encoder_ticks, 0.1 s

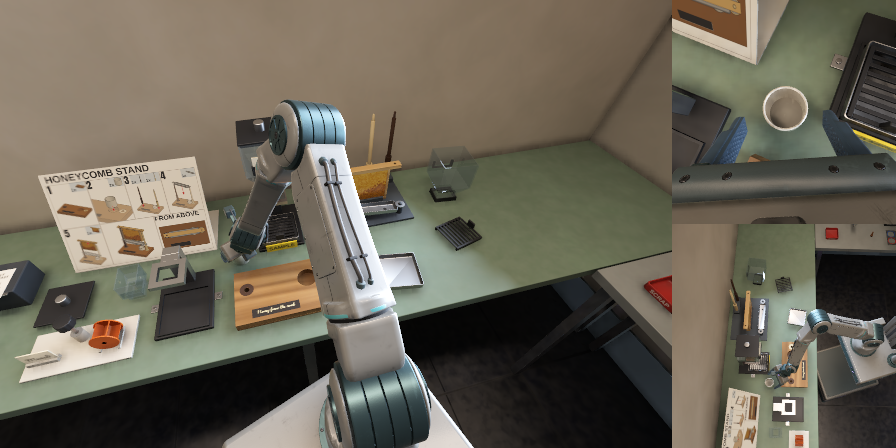R joints 17 53 25 112 34 -19 128, 645 36 870, 56 8 -83, 15 -99 1, 85. Torso joints 605. Base. Head -32 47. Camera -9 107 1617, 58 -37 -73, -53 -85 0
2246,2649,2328,3320,2437,1828,3501,85,605,0,0,2048,1681,2581

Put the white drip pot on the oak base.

2237,2691,2324,3279,2449,1820,3475,85,605,0,0,2048,1681,2581
